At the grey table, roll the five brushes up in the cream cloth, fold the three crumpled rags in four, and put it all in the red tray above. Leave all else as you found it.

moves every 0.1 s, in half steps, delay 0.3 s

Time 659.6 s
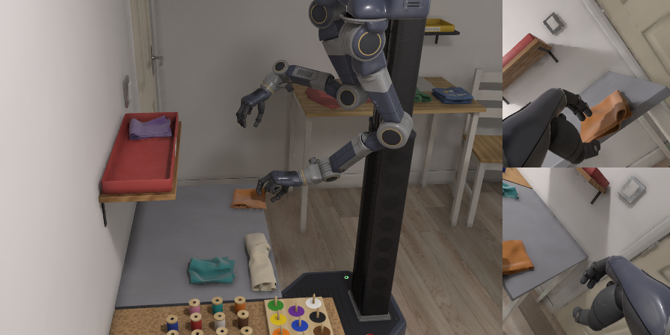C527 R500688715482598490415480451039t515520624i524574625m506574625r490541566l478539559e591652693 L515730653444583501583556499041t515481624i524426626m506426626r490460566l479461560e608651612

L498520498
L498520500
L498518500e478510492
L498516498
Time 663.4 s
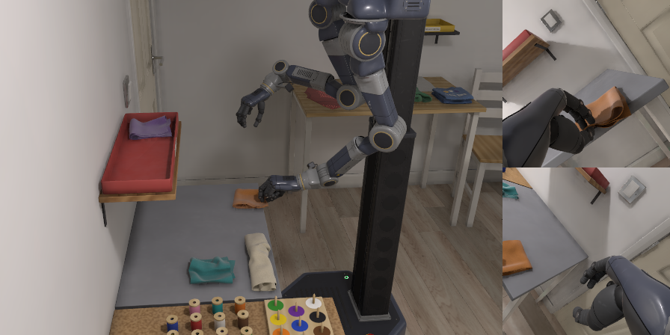C527 R500688715482598490415480451039t515520624i524574625m506574625r490541566l478539559e591652693 L513735653444583501583556499000t516459622i523443625m506444624r490460561l479460555e603654611

Lm500506498
Lr500499498l500499499
Lt501489496r499499499l500499499
hold
L502502500m500506497r500499499l500499499
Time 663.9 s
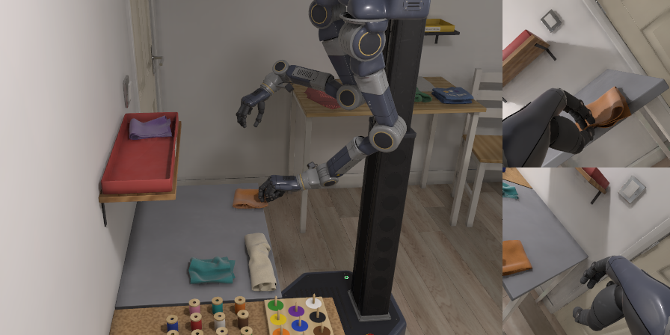C527 R500688715482598490415480451039t515520624i524574625m506574625r490541566l478539559e591652693 L513735653444583501583556499000t516459622i524444625m506444624r490459557l479459552e603654611

Li498507497r500498499
L502500500
L500492498
L498482498500502502500m499506498
L496478500
L494476500500500502500
L492474498500498504500
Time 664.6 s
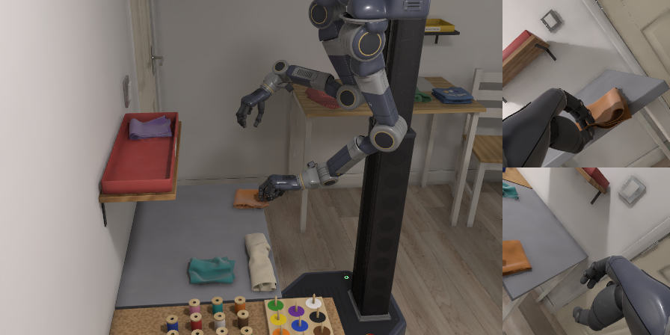C527 R500688715482598490415480451039t515520624i524574625m506574625r490541566l478539559e591652693 L513734653444583501583556499000t516459622i523444625m507445624r490457556l478458551e604653611

L492472498500500506500t501489496
L492472498500500506500
L494478498
L498488498
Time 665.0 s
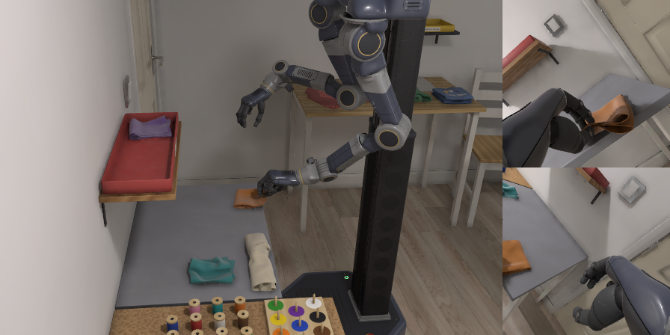C527 R500688715482598490415480451039t515520624i524574625m506574625r490541566l478539559e591652693 L512728652442581501581558499000t516459622i523444625m506446624r490457556l478458551e607652611

L500496500
hold
hold
hold
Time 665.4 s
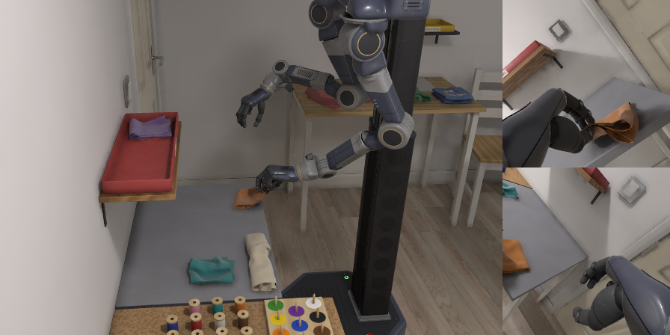C527 R500688715482598490415480451039t515520624i524574625m506574625r490541566l478539559e591652693 L510724652440580501580560499000t515459622i523444625m506445624r490457556l478458551e609651611

hold
hold
L502500498
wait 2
L500500500
hold
L496488498500500504500
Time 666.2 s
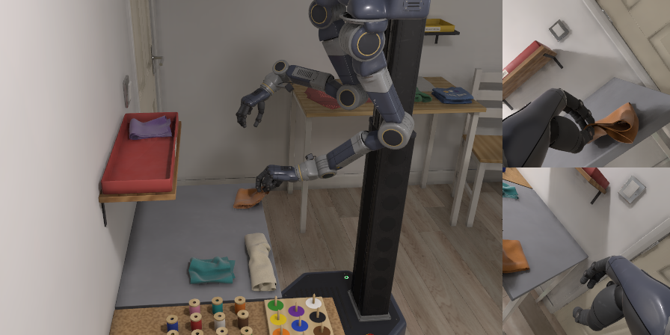C527 R500688715482598490415480451039t515520624i524574625m506574625r490541566l478539559e591652693 L510724652440580501580560499000t515459622i523444625m506445624r490457556l478458551e609651611

L490472494500500506500
L486464494500500506500
L484462494500500508500
L484462492500500508500
L486460492500500508500
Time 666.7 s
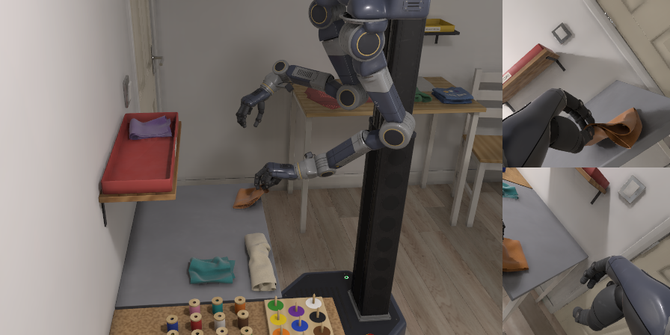C527 R500688715482598490415480451039t515520624i524574625m506574625r490541566l478539559e591652693 L509721651438579501579562499000t515459622i523444625m506445624r490457556l478458551e609651611

L486456490500500510500
L486452486500502510500
L486450486500502510500
L486450484500500510500
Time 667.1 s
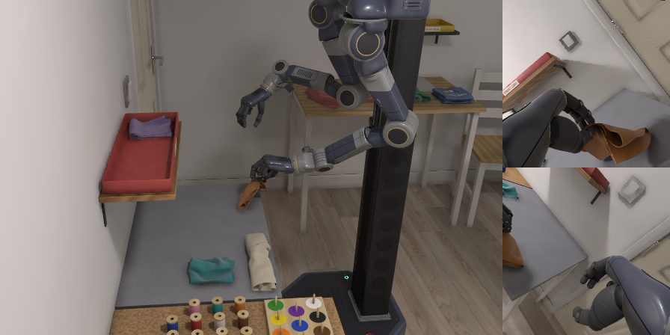C527 R500688715482598490415480451039t515520624i524574625m506574625r490541566l478539559e591652693 L504711649433574501574567499000t515459622i523444625m506445624r490457556l478458551e612649610

L486450482502500510500
L486448482502502510500
L490462488
L496486496500500502500
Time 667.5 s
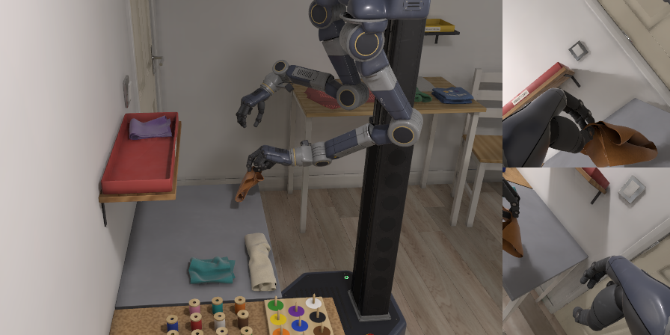C527 R500688715482598490415480451039t515520624i524574625m506574625r490541566l478539559e591652693 L501701647428570502570572498000t516458622i523444625m506445624r490457556l478458551e615648609

hold
hold
L502498500
hold
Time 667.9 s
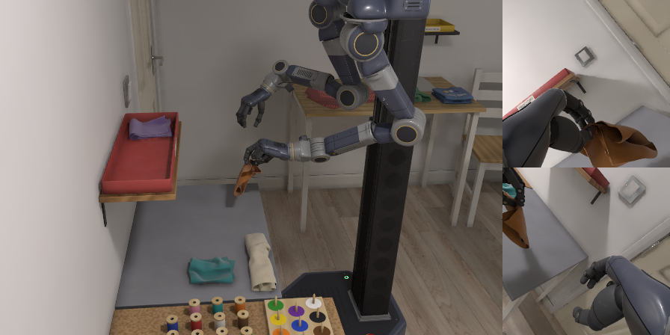C527 R500688715482598490415480451039t515520624i524574625m506574625r490541566l478539559e591652693 L499695645426567503567574498000t516458622i523444625m506445624r490457556l478458551e616647608

hold
hold
hold
hold
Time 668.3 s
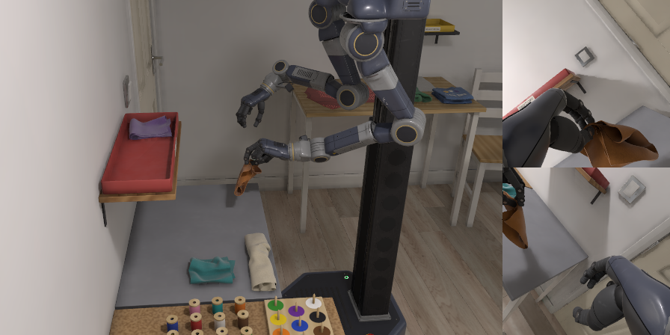C527 R500688715482598490415480451039t515520624i524574625m506574625r490541566l478539559e591652693 L499694645426567502567574498000t516458622i523444625m506445624r490457556l478458551e616647608

hold
hold
hold
L498474478500502502500
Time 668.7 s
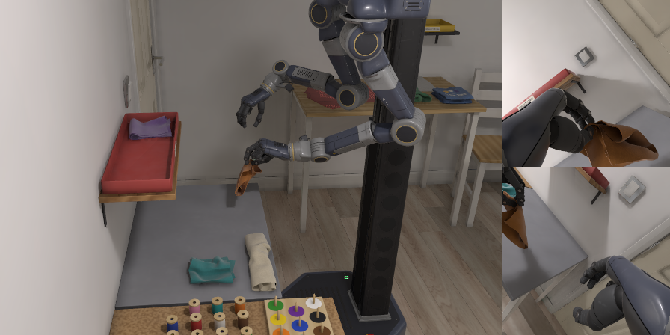C527 R500688715482598490415480451039t515520624i524574625m506574625r490541566l478539559e591652693 L499694645426567502567574498000t516458622i523444625m506445624r490457556l478458551e616647608

L494450456500504502500
L494440446500504502500
L496440446500502502500
L496440448500502502500
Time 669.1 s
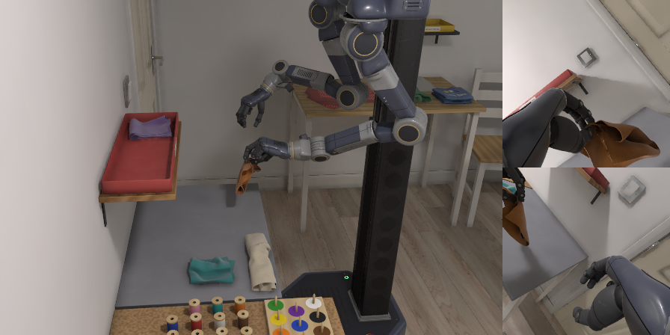C527 R500688715482598490415480451039t515520624i524574625m506574625r490541566l478539559e591652693 L499691641425566503566575497000t516458622i523444625m506445624r490457556l478458551e617646607

L494440448500504502500
L490438448
L488434448
L484428446500500498500
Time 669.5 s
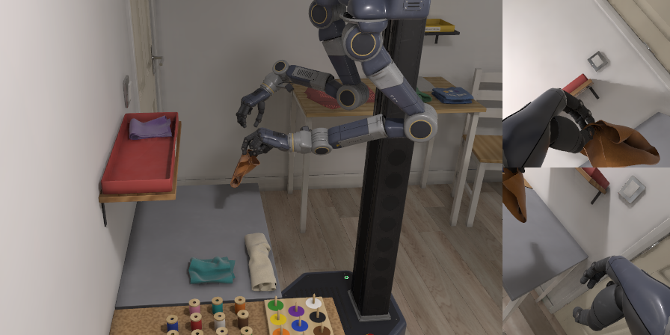C527 R500688715482598490415480451039t515520624i524574625m506574625r490541566l478539559e591652693 L497676628425566506565575495000t516458622i523444625m506445624r490457556l478458551e624641600

L480424446500502496500
L476420446500500494500
L472416446498500492500
L470416444498498492500e452540534
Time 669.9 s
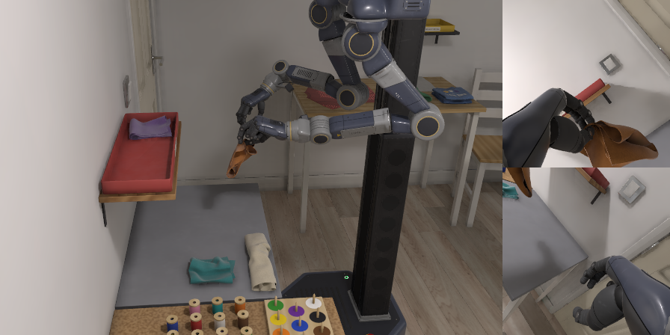C527 R500688715482598490415480451039t515520624i524574625m506574625r490541566l478539559e591652693 L494663618426567506566575495000t516458622i523444625m506445624r490457556l478458551e625640598

L468418446500498492500e428552538
L464420446500496492500
L460422444498494492500i499507498
L456424442498492494500
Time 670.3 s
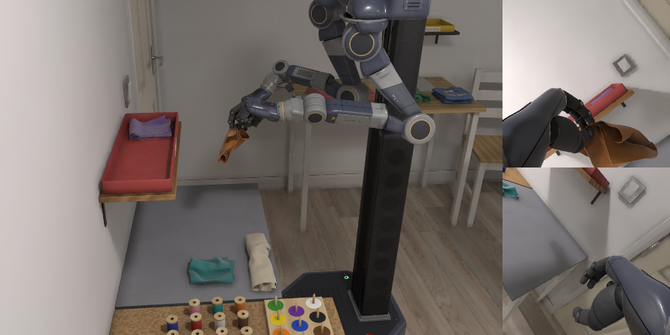C527 R500688715482598490415480451039t515520624i524574625m506574625r490541566l478539559e591652693 L487642604430571506571570494000t516458622i523444625m506446624r490457556l478458551e614648604

L454424444500492494500
L452424446500492494500i499507497m500506497
L456428450500494494500
L476454470500496496500t501488496
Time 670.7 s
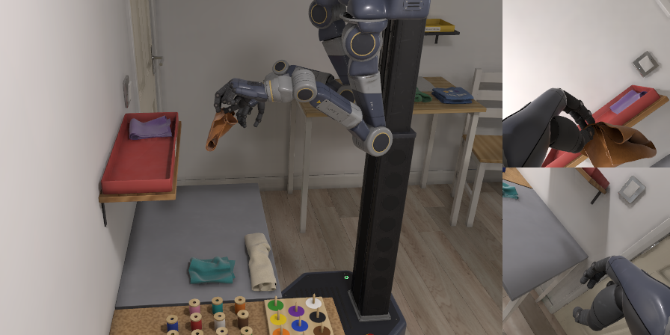C527 R500688715482598490415480451039t515520624i524574625m506574625r490541566l478539559e591652693 L477626592434575502575567498000t516459622i523444625m506446624r490457556l478458551e581659611

L496482490
hold
hold
Li499508497
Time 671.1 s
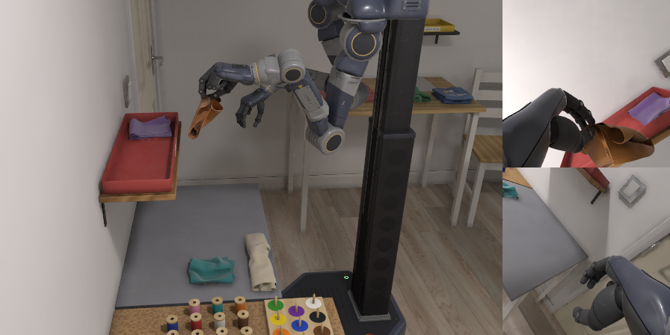C527 R499688715482598490415480451039t515520624i524574625m506574625r490541566l478539559e591652693 L471616584436577500577564500000t516458623i523444625m506446624r490457556l478458551e556656612

hold
L498500502
L500500504
hold
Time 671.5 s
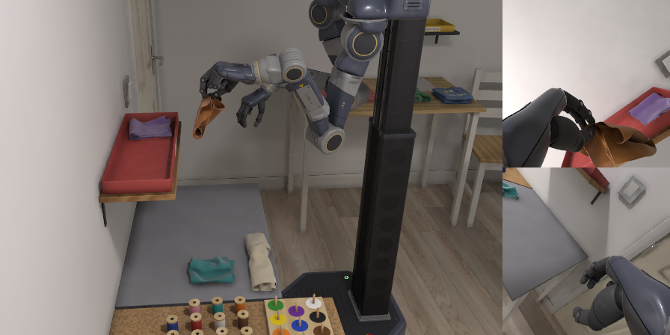C527 R500688715482598490415480451039t515520624i524574625m506574625r490541566l478539559e591652693 L471616584436577500577564500000t516458623i524445625m506446624r490457556l478458551e556656612

hold
hold
hold
L470490478500498498500
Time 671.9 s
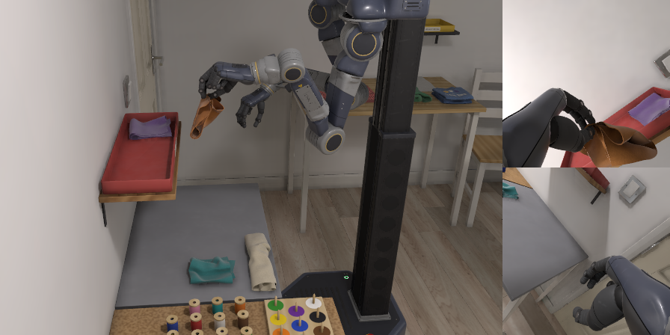C527 R499688715482598490415480451039t515520624i524574625m506574625r490541566l478539559e591652693 L471616585436577500577564500000t516458623i524445625m506446624r490457556l478458551e556656612

L440480456500496496500
L428476448500496496500
L428478450500496496500
L432480452500496496500
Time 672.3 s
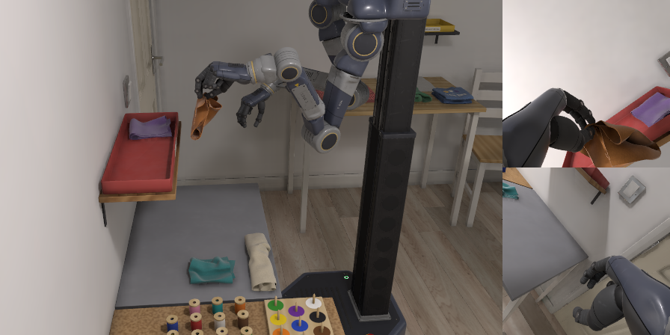C527 R500688715482598490415480451039t515520624i524574625m506574625r490541566l478539559e591652693 L467614582436577499577564501000t516458623i524445625m506446624r490457556l478458551e553655612

L436482456500494496500
L436490464
L434498472498496500500e464470494
L434506476498496500500e470474498
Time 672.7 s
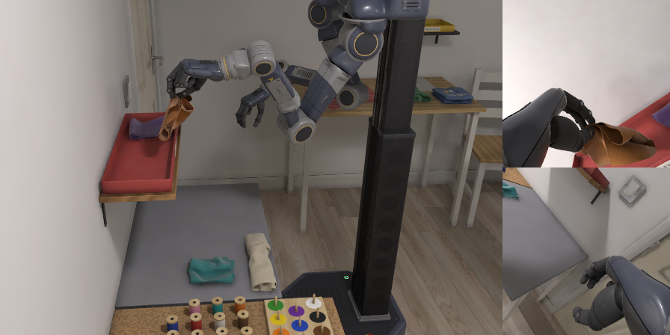C527 R499688715482598490415480451039t515520624i524574625m506574625r490541566l478539559e591652693 L450611570440580498580560503000t516458623i524445625m506446624r490457556l478458551e534646608

L436510480500496500500
L442512482500496500500
L448514484500496500500
L458518488
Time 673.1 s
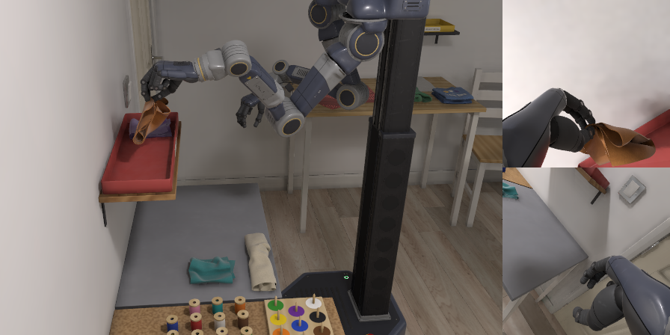C527 R499688715482598490415480451039t515520624i524574625m506574625r490541566l478539559e591652692 L436611564441581496581559505000t516458623i524445625m506446624r490457556l478458551e525639605

L468520492500498500500
L478522496500498498500
L484522498
L490522498
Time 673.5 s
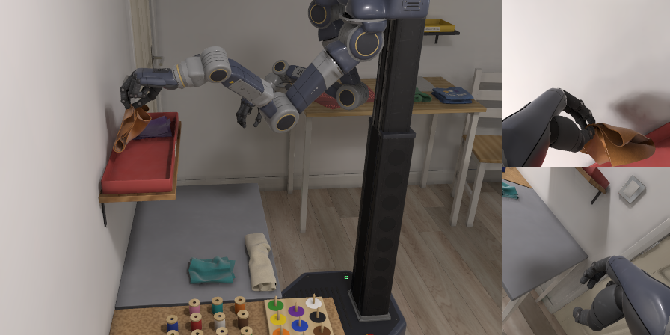C527 R499688715482598490415480451039t515520624i524574625m506574625r490541566l478539559e591652692 L424616560442581495581558507000t516458623i524445625m506446624r490457556l478458551e521635603

L496520500
L500518500
L502516502
L504508502
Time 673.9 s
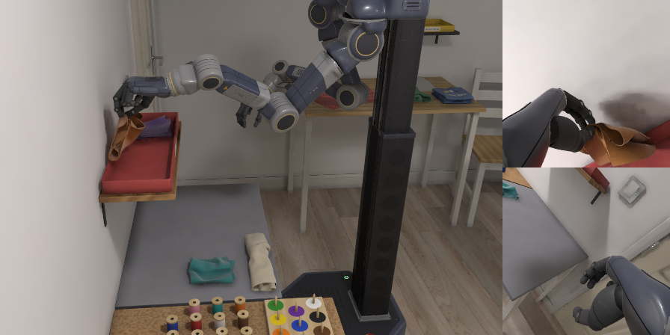C527 R499688715482598490415480451039t515520624i524574625m506574625r490541566l478539559e591652692 L421621560443582495582557507000t516458623i524445625m506446624r490457556l478458551e521635603

hold
hold
hold
L502498500
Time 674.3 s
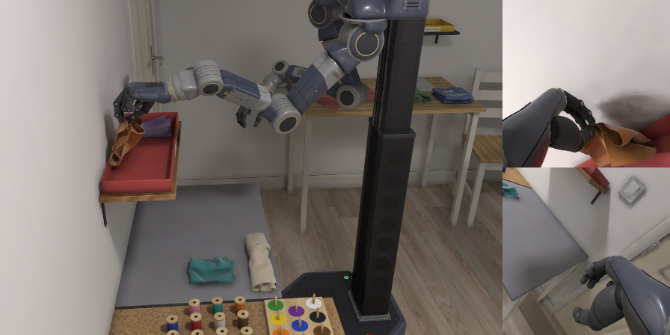C527 R499688715482598490415480451039t515520624i524574625m506574625r490541566l478539559e591652692 L421623560443582495581557508000t516458623i524445625m506446624r490457556l478458551e522636603

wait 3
L508508502
L512516502
L514520500500500502500
L516518500498500504500
L520520498498500504500
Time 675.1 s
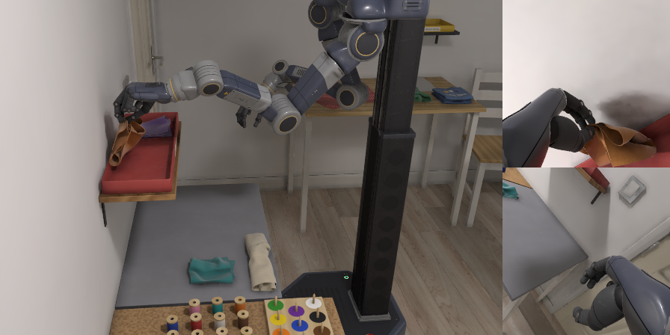C527 R499688715482598490415480451039t515520624i524574625m506574625r490541566l478539559e591652692 L421624560443582495582557508000t516458623i524445625m506446624r490457556l478458551e523637603

L524520498500500504500
L526522496500500504500
L526522496500500504500
L526520496
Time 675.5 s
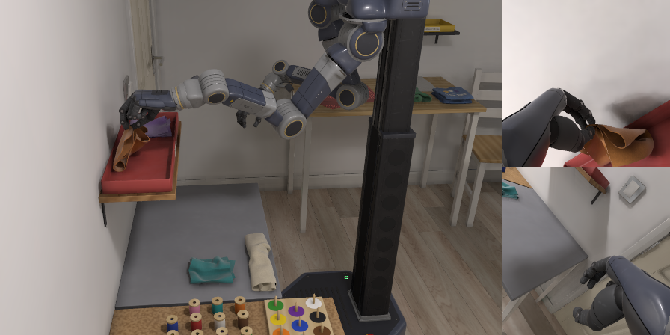C527 R499688715482598490415480451039t515520624i524574625m506574625r490541566l478539559e591652692 L425629559441580494580559507000t516458623i524445625m506446624r490457556l478458551e528642604

L524520496
L522520494
L520520494
L520518492
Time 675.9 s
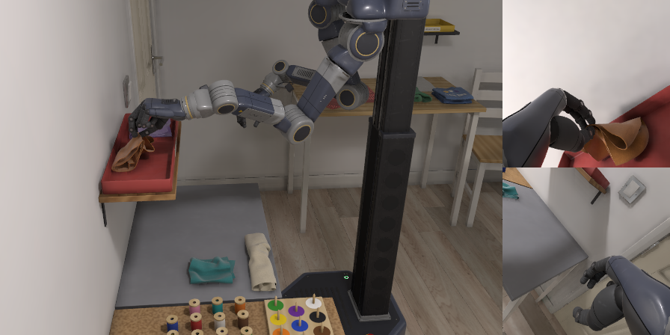C527 R499688715482598490415480451039t515520624i524574625m506574625r490541566l478539559e591652692 L430634558439579494579561507000t516458623i524445625m506446624r490457556l478458551e534646605

L520518494
L514510496
hold
hold
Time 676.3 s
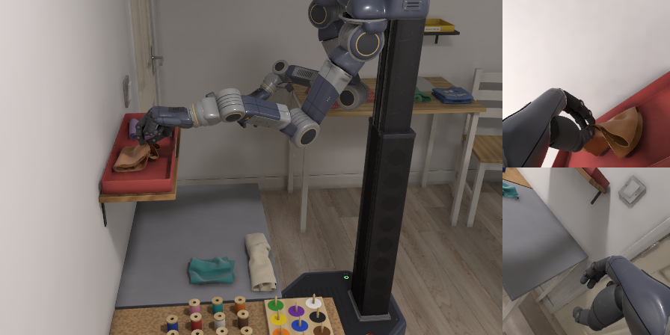C527 R499688715482598490415480451039t515520624i524574625m506574625r490541566l478539559e591652692 L433638557439579494579561507000t516458623i524445625m506446624r490457556l478458551e537648605

hold
hold
hold
L504496502
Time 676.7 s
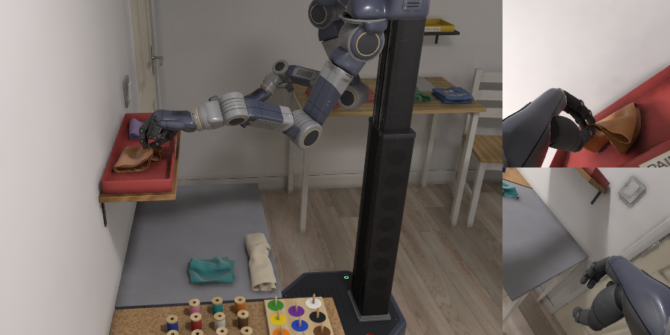C527 R499688715482598490415480451039t515520624i524574625m506574625r490541566l478539559e591652692 L435639556439579494579561507000t516458623i524445625m506446624r490457556l478458551e538649605

hold
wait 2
L506506492502498494500
L510512482502494486500
L512512478502492482500
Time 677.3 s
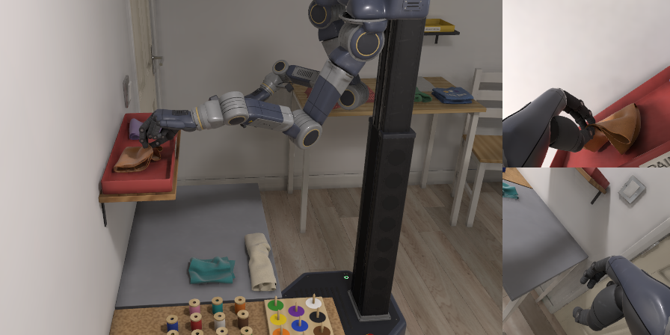C527 R499688715482598490415480451039t515520624i524574625m506574625r490541566l478539559e591652692 L435639556439579494579561507000t516458623i524445625m506446624r490457556l478458551e538649605

L512512478502494482500
L510510478502494482500e476484496
L508508478502492482500
L506506480502492482500
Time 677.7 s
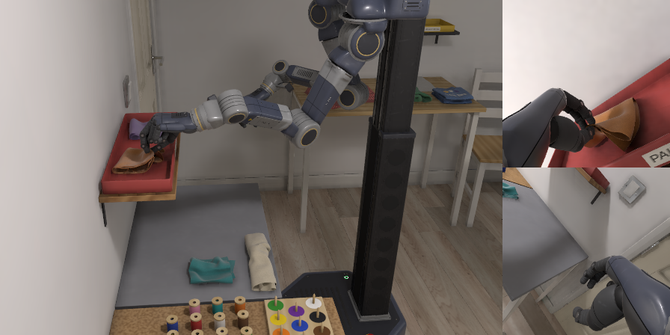C527 R499688715482598490415480451039t515520624i524574625m506574625r490541566l478539559e591652692 L437642553448585494584552511000t516458623i524445625m506446624r490457556l478458551e535647603

L508506478502492482500
L508506478504492482500
L506506476504492482500
L506506478502494484500
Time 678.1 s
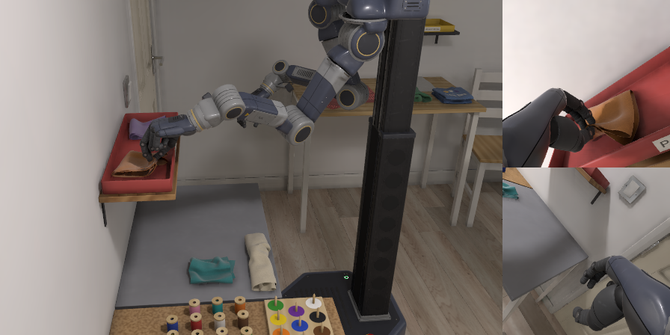C527 R499688715482598490415480451039t515520624i524574625m506574625r490541566l478539559e591652692 L439645547461592493590540517000t516458623i524445625m506446624r490457556l478458551e530643602

L506504478502494484500
L506504478504494484500
L504504480504494486500
L504504480504494486500
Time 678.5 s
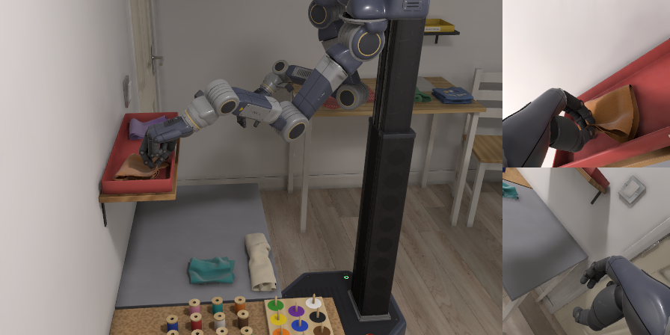C527 R499688715482598490415480451039t515520624i524574625m506574625r490541566l478539559e591652692 L440646543472596493593529522000t516458623i524445625m506446624r490457556l478458551e527640599

L506504480502494486500i498507498
L504502488
L502500496500498498500
Lt501487495i499508497m500506498
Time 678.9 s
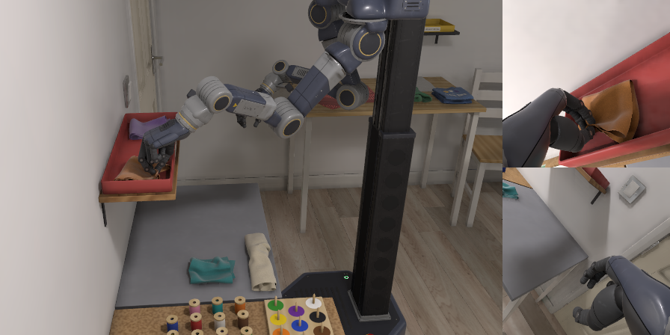C527 R499688715482598490415480451039t515520624i524574625m506574625r490541566l478539559e591652692 L441648538483598496595517527000t516459623i524445625m506446624r490457556l478458551e523635595

L502496502500500500500
hold
Lm499506497
hold
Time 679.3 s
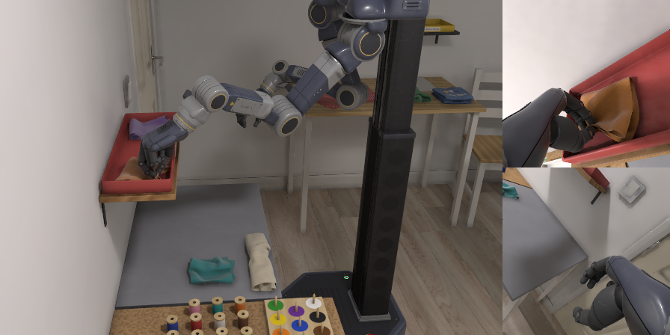C527 R499688715482598490415480451039t515520624i524574625m506574625r490541566l478539559e591652692 L442648536487599496595514529000t516459623i524446625m506447624r490457556l478458551e522634594

L500500502500494498500
L498500504502490498500
L496500504502488496500
L494502504502486496500
